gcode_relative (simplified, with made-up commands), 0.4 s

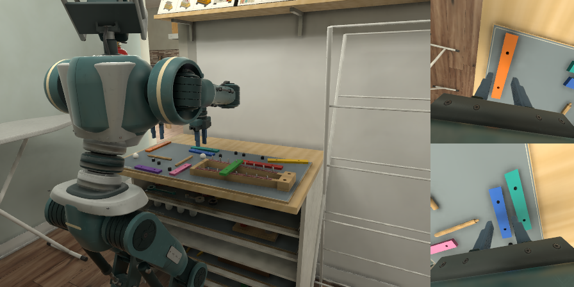R 542 19 63, 1 0 -100, 99 -13 1, 40. L 538 275 68, 1 0 -100, 0 -100 0, 40. Base. Camera -611 -674 460, 84 45 -29, 47 -88 -2

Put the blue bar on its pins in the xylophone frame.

T1 G91 G1 X0.2 Y0.4 Z-4.5
